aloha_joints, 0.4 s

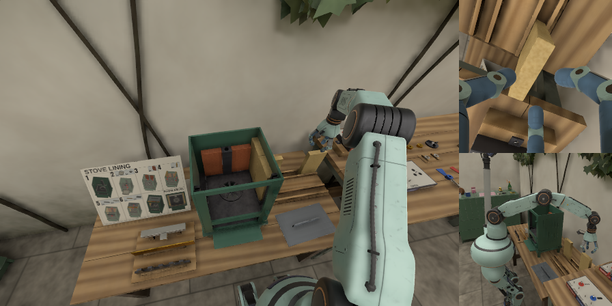R joints 32 56 55 4 63 -30, 555 -352 244, 0 -1 -100, 100 -5 0, 46, tips 0 -31 147, 27 15 147, -27 16 146. Torso joints 287. Base. Head -10 49. Camera 49 195 875, 64 -12 -76, -18 -98 0
[0.551, 0.972, 0.957, 0.068, 1.099, -0.529, 0.32, 0.000, -0.031, 0.147, 0.027, 0.015, 0.147, -0.027, 0.016, 0.146, 0.287, 0.000, 0.000, 0.000, -0.182, 0.858]

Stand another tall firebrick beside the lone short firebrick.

[0.558, 1.008, 0.913, 0.074, 1.111, -0.583, 0.32, 0.000, -0.031, 0.147, 0.027, 0.015, 0.146, -0.027, 0.016, 0.146, 0.287, 0.000, 0.000, 0.000, -0.185, 0.857]
